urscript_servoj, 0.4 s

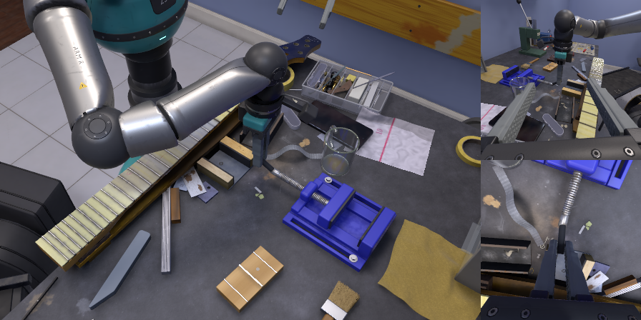R joints 66 34 -73 109 -108 99 62, 374 -81 55, 0 -1 -100, 15 -99 1, 11. L joints -13 39 31 124 120 -80 135, 299 173 215, 29 -94 -17, -93 -31 18, 80. Torso joints 156. Camera 664 -551 719, -37 51 -77, 81 58 0
servoj([1.1519, 0.6007, -1.2772, 1.8976, -1.8864, 1.7258, 1.0744]) # right
rq_move(219) # right
servoj([-0.2266, 0.6737, 0.5332, 2.1630, 2.0988, -1.3981, 2.3550]) # left
rq_move(0) # left
set_torso([0.156])

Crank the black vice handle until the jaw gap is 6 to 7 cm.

servoj([1.1254, 0.5619, -1.2507, 1.8859, -1.9082, 1.7453, 1.4045]) # right
rq_move(225) # right
servoj([-0.2267, 0.6737, 0.5335, 2.1616, 2.0994, -1.3989, 2.3541]) # left
